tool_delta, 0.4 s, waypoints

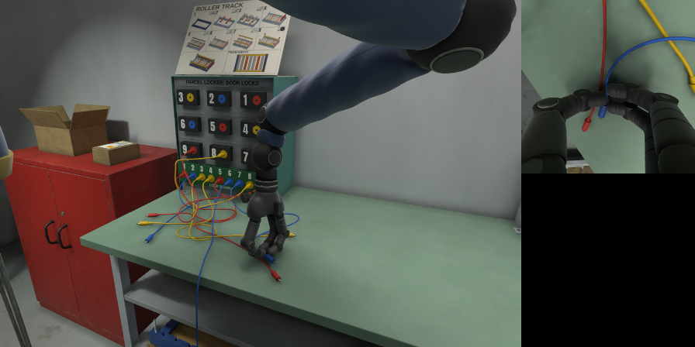R 13 453 696, -1 99 -13, 70 10 70, 0, tips 0 -13 159, 15 7 159, -15 9 160. Base. Camera 464, 0 31 95, 100 -1 0

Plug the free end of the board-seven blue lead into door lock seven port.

R502545493486495455500t500503498i500498500m500497498 B500500500
